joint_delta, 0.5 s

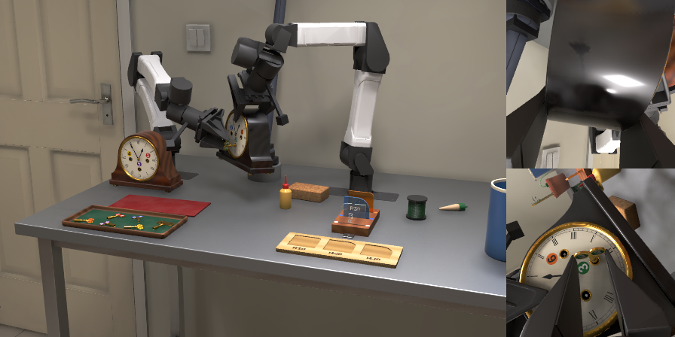R joints 47 -48 160 3 50 -93, 198 -40 145, 1 94 -33, -25 -32 -92, 28. L joints 55 -7 97 71 48 -69, 157 12 208, -41 -59 -70, 76 -64 8, 67. Camera 1673 613 512, -90 -35 -26, -36 93 -1

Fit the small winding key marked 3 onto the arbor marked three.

R503500500501497501490 L500502499502496514490
